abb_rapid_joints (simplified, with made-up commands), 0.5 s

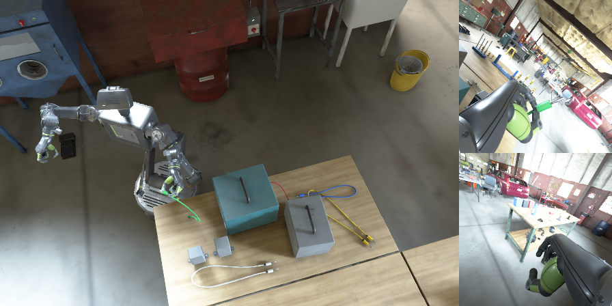R joints 51 78 -11 137 71 -89 72, 403 -301 338, 34 24 -91, 91 -34 25, 16, tips 17 25 106, 17 68 107, 6 44 74, -10 40 66, -22 39 59. L joints 37 46 31 132 29 -97 94, 428 464 460, 96 -22 -17, -24 -97 -7, 0, tips 17 -36 106, 20 -53 108, 7 -45 63, -10 -43 56, -22 -42 51. Torso joints 447. Base. Camera 942 1078 2040, -46 -22 -86, -35 94 -6
T_ROB_R: MoveAbsJ [51.4,78.4,-10.7,136.7,71.0,-89.3,72.0], v10, fine, tool0;
T_ROB_R: g_MoveTo 15.6;
T_ROB_R: Set_thumb [17.1,25.3,106.2];
T_ROB_R: Set_index [17.3,67.9,107.4];
T_ROB_R: Set_middle [6.0,44.0,74.4];
T_ROB_R: Set_ring [-9.7,40.0,66.2];
T_ROB_R: Set_little [-21.5,39.0,59.3];
T_ROB_L: MoveAbsJ [36.5,45.9,31.4,132.0,29.5,-96.5,94.0], v10, fine, tool0;
T_ROB_L: g_MoveTo 0.0;
T_ROB_L: Set_thumb [17.3,-35.6,105.9];
T_ROB_L: Set_index [19.6,-53.4,107.9];
T_ROB_L: Set_middle [6.5,-45.3,62.8];
T_ROB_L: Set_ring [-10.0,-43.0,55.9];
T_ROB_L: Set_little [-21.6,-41.8,50.6];
Set_torso [446.5];
Set_base [0.0,0.0,0.0];

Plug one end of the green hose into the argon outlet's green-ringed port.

T_ROB_R: MoveAbsJ [51.9,78.1,-10.9,136.6,71.1,-89.7,72.0], v10, fine, tool0;
T_ROB_R: g_MoveTo 15.8;
T_ROB_R: Set_thumb [17.4,25.1,107.0];
T_ROB_R: Set_index [17.5,68.6,107.5];
T_ROB_R: Set_middle [6.0,44.3,75.0];
T_ROB_R: Set_ring [-9.7,40.0,66.0];
T_ROB_R: Set_little [-21.4,38.9,59.2];
T_ROB_L: MoveAbsJ [26.1,43.2,18.4,132.5,8.4,-92.8,96.2], v200, fine, tool0;
T_ROB_L: Set_thumb [18.3,-44.6,101.9];
T_ROB_L: Set_index [21.1,-44.3,102.6];
T_ROB_L: Set_middle [6.5,-45.2,62.0];
T_ROB_L: Set_ring [-10.8,-43.7,55.2];
T_ROB_L: Set_little [-22.0,-41.5,51.0];
Set_torso [445.5];
Set_base [-0.1,0.1,0.0];
